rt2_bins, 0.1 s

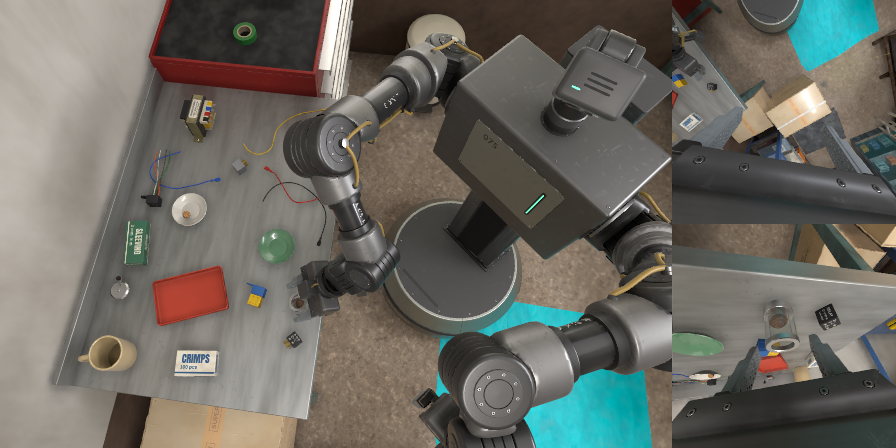R 598 -116 66, 55 -27 -79, 44 90 0, 68. L 561 244 390, 0 0 -100, 0 100 0, 110. Base. Camera 641 106 1135, -20 -27 -94, -77 64 -2

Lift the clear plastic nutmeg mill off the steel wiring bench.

0 128 128 121 128 128 128 97 128 128 128 128 128 128 0 128 128 128
